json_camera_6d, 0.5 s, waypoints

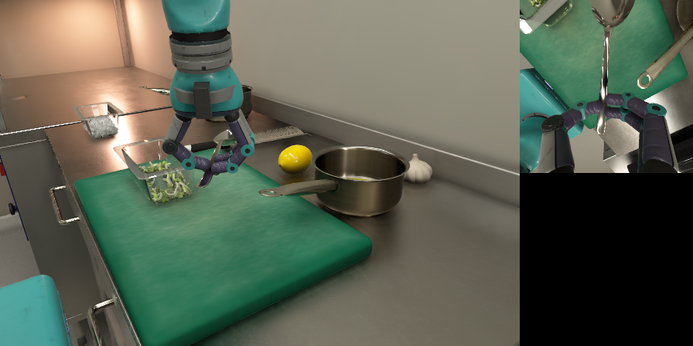R -53 -3 444, 3 84 54, 100 -4 2, 2, tips 0 -11 108, 10 6 109, -10 4 108. Camera 1208, -3 -91 -40
{"arm": {"position": [-0.053, -0.003, 0.444], "rotation": [-0.036, -0.539, 0.841, 0.999, -0.043, 0.015], "gripper": 0.002, "thumb": [0.000, -0.011, 0.108], "index": [0.010, 0.006, 0.109], "middle": [-0.010, 0.004, 0.108]}}

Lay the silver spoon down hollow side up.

{"arm": {"position": [-0.051, 0.073, 0.420], "rotation": [-0.316, -0.494, 0.810, 0.949, -0.157, 0.275], "gripper": 0.000, "thumb": [0.000, -0.009, 0.106], "index": [0.010, 0.003, 0.107], "middle": [-0.010, 0.002, 0.108]}}
